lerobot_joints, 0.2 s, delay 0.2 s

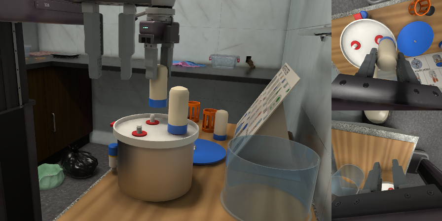R joints 26 37 23 80 0 39 -135, 470 -388 328, 0 -1 -100, -94 -33 0, 26. L joints -32 36 32 85 -1 27 10, 410 -25 271, 0 1 -100, 39 92 1, 43. Torso joints 932. Base. Camera 636 -704 375, -28 92 -27, 95 30 4
{"right_j1.pos": 25.8, "right_j2.pos": 37.4, "right_j3.pos": 23.2, "right_j4.pos": 79.6, "right_j5.pos": -0.3, "right_j6.pos": 39.3, "right_j7.pos": -135.1, "right_grip.pos": 27, "left_j1.pos": -31.8, "left_j2.pos": 35.9, "left_j3.pos": 32.3, "left_j4.pos": 84.7, "left_j5.pos": -1.5, "left_j6.pos": 27.2, "left_j7.pos": 10.4, "left_grip.pos": 46, "t1.pos": 932.0, "forward.pos": 0.0, "left.pos": 0.0, "turn_left.pos": 0.0}

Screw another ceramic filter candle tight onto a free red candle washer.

{"right_j1.pos": 25.7, "right_j2.pos": 37.4, "right_j3.pos": 23.2, "right_j4.pos": 79.6, "right_j5.pos": -0.3, "right_j6.pos": 39.3, "right_j7.pos": -135.0, "right_grip.pos": 27, "left_j1.pos": -41.8, "left_j2.pos": 43.6, "left_j3.pos": 25.7, "left_j4.pos": 73.6, "left_j5.pos": -0.4, "left_j6.pos": 37.2, "left_j7.pos": 42.0, "left_grip.pos": 40, "t1.pos": 932.0, "forward.pos": -0.1, "left.pos": -0.1, "turn_left.pos": 0.0}
